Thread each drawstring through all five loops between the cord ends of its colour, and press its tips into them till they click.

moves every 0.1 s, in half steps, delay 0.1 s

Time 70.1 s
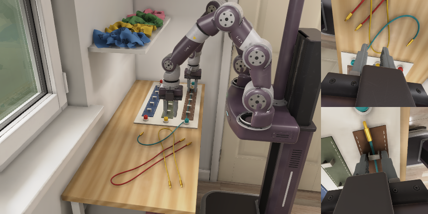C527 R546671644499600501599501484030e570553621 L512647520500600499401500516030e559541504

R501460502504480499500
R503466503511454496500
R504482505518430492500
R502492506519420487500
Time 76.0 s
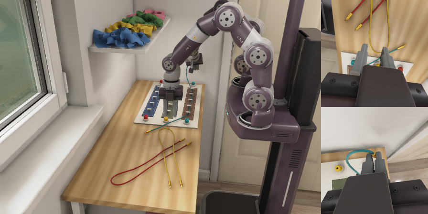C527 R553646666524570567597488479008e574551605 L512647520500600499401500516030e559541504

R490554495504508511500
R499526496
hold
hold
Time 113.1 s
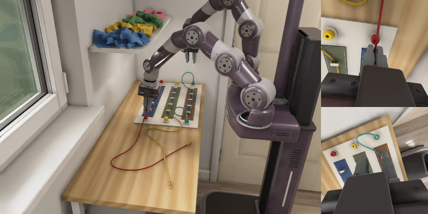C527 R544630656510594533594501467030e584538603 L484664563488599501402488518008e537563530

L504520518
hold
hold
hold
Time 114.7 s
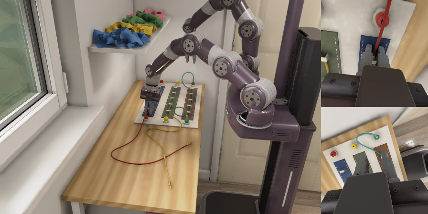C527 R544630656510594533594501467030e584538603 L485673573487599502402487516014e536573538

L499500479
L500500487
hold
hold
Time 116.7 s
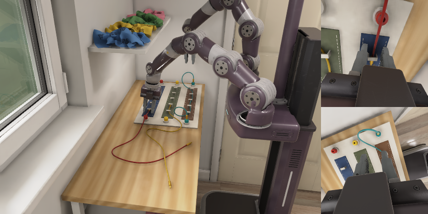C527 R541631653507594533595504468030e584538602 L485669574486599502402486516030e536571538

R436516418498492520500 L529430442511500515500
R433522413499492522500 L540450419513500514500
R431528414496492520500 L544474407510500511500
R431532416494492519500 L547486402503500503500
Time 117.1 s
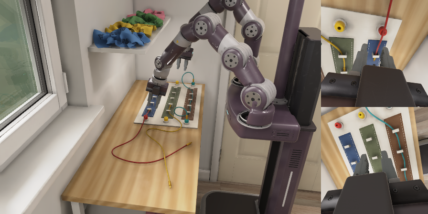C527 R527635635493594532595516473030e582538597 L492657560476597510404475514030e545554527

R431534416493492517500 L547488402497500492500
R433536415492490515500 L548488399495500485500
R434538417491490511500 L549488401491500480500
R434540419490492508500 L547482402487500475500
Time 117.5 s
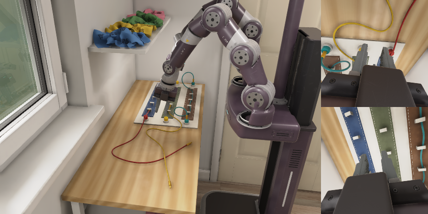C527 R512643617481594527594525478030e575542593 L502654539482598510403481515030e551544515

R434544419489492506500 L544474407485500474500
R435546421488492502500 L536470431489500479500
R438548422485492501500 L523472456491500486500
R438552424482492496500 L511482477493500492500
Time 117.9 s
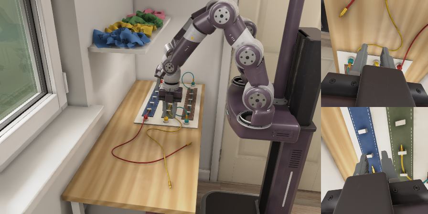C527 R498653599478596518595525481030e562549588 L511648522498600502401498516030e555539506

R440554428480492492500 L504492492
R456550445482492491500
R474538467487494492500 L503500501500500500500
R489518485 L504498501
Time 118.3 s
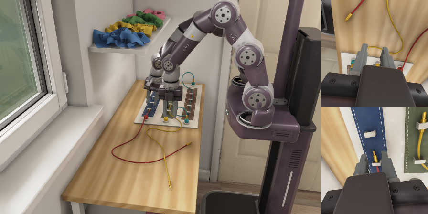C527 R487665585485599505597516484030e548560585 L511647520501600500401501516030e556538505

R499504496
L502498499
R500498500498500501500
hold
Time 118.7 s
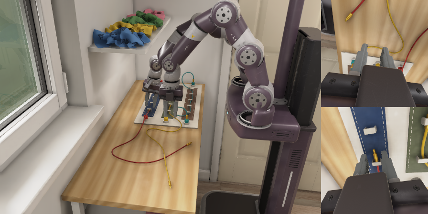C527 R486666584486599503598515485030e546563584 L512647520500600500401500516030e557538505

hold
R502516499
R501530497498502501490
R501524497
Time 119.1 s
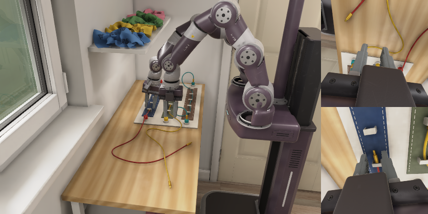C527 R486669584486599502598514484028e545564585 L512647520500600500401500516030e556538505

R502512499
hold
hold
R502500499500500500481
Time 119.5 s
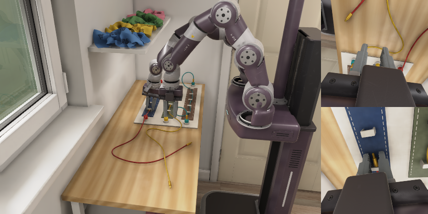C527 R486671584485599502598515483020e544566585 L512647520500600500401500516030e556538505

hold
R502498499
hold
R502496506
R508496531
R512498553
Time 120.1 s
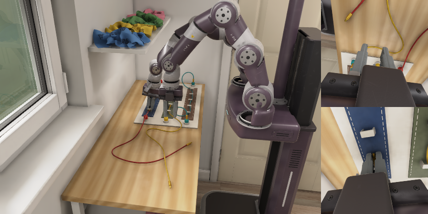C527 R486671584486599502598515483008e544566585 L512647520500600500401500516030e556538505

R510498541
R504498518500500500510
R501498504502500499506
R500498494
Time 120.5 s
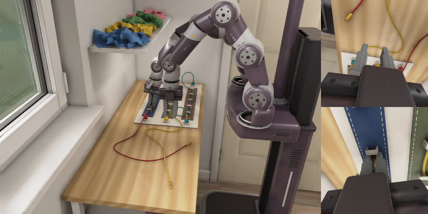C527 R487671592486599501598514483018e545565590 L512647520500600500401500516030e556538505

R495498468
R493500448
R494500458
R498498482500498500486
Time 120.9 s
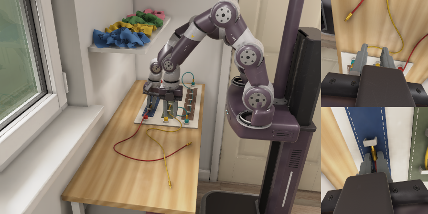C527 R486671586486599502598514483014e544566586 L512647520500600500401500516030e556538505

hold
R504498505
R508496531
R512496553
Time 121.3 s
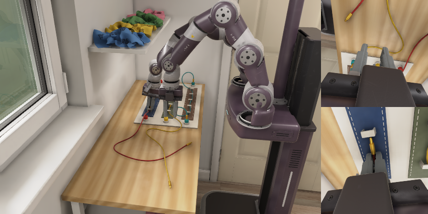C527 R486671584486599502598514484008e544566585 L512647520500600500401500516030e556538505

R510498541
R504498518500502500522
R501498504
R502498499501500502500
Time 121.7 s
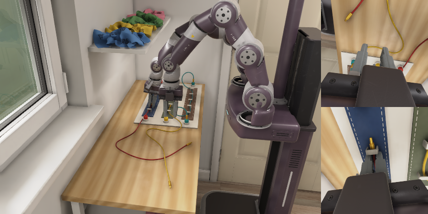C527 R487671592486599502598514484025e545565589 L512647520500600500401500516030e556538505

hold
hold
hold
R504470501
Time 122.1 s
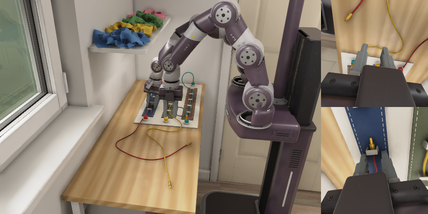C527 R487671592485599502598515484030e545565589 L512647520500600500401500516030e556538505

R511444502499500498500
R546444510499500492500
R582460517497500486500
R600488521497500484500
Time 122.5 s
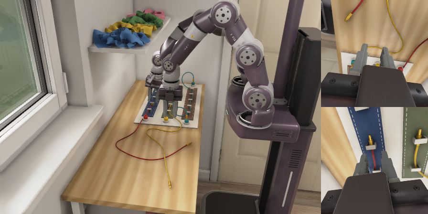C527 R492663593488599502598512484030e550558590 L512647520501600500401501516030e556538505

R602514520499500484500
R575528515500500487500
R546530510499500492500
R523520505
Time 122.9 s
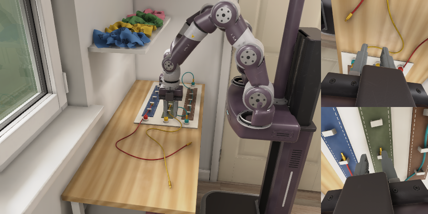C527 R511664598497600500599503484030e557554593 L512647520500600500401500516030e556538505

hold
hold
hold
R504514499
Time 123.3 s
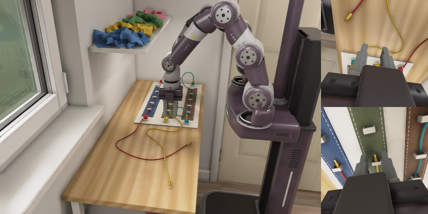C527 R514667598499600500599501484030e556555593 L512647520500600500401500516030e556538505

R504530499499498498490
R502526499
R502512499
hold
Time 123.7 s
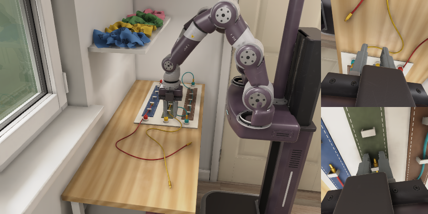C527 R514672598500600500599500485020e554558594 L512647520500600500401500516030e556538505

R502500499
hold
R500498500500500500480
R502496499
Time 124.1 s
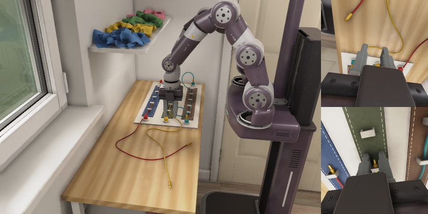C527 R514672598500600500599500485016e553558594 L512647520500600500401500516030e556538505

hold
hold
R505498515
R508498544
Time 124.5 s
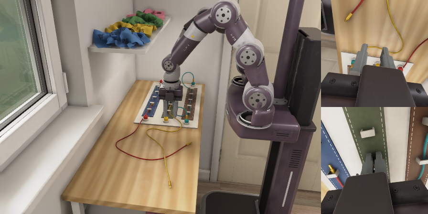C527 R514672599500600500599500485008e553558594 L512647520500600500401500516030e556538505

R510498549
R506498530
R503498509501500502510
R502498499501500502507
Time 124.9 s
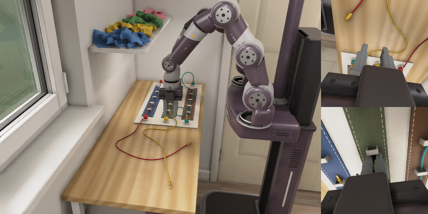C527 R515672607500600499599500485008e554558598 L512647520500600500401500516030e556538505

R500500481
R493500454
R492498450
R496498470
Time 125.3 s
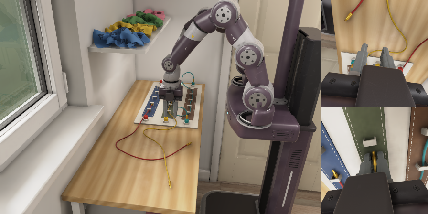C527 R514672601500600500599500485015e554558596 L512647520500600500401500516030e556538505

R501498489500500500486
hold
R503496516
R509496545
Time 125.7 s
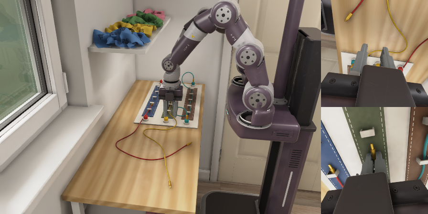C527 R514672599500600500599500485008e553558593 L512647520500600500401500516030e556538505

R510498549
R508500529
R503498509502500499510
R500498500500500500506
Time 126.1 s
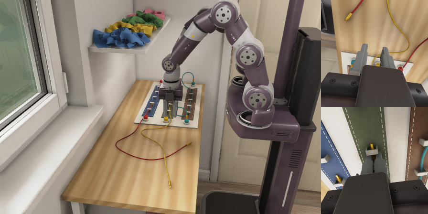C527 R515672607500600500599500485008e554558598 L512647520500600500401500516030e556538505

R498500482
R495500453
R493498449
R497498472
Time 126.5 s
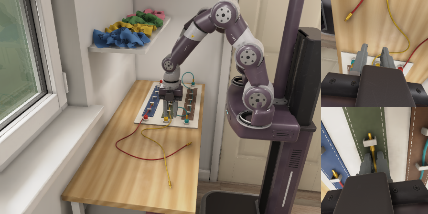C527 R514672601500600500599500485014e554558596 L512647520500600500401500516030e556538505

R501498489500500500486
R501498497
R503496516
R509496545
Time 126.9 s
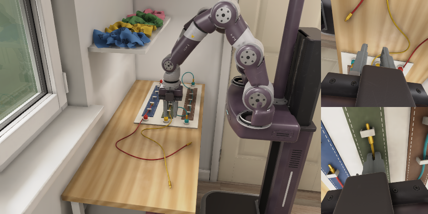C527 R514672599500600500599500485004e553558593 L512647520500600500401500516030e556538505

R510498549
R507500527
R503498509502500499526
R503498501
